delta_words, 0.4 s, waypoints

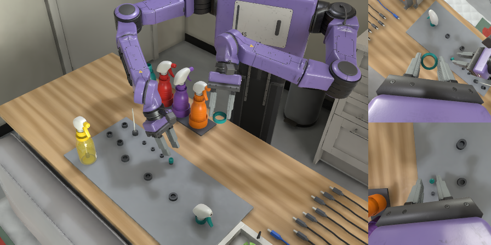R -40 868 841, 35 90 -26, -62 1 -79, 34. L 113 731 853, -13 80 -59, -97 1 23, 42. Base. Camera 945, 0 67 74, 100 0 0

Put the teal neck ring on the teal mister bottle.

R down 34 near 6 cw 1 tipleft 1 L away 1 tipaway 0 close 4 B500500500
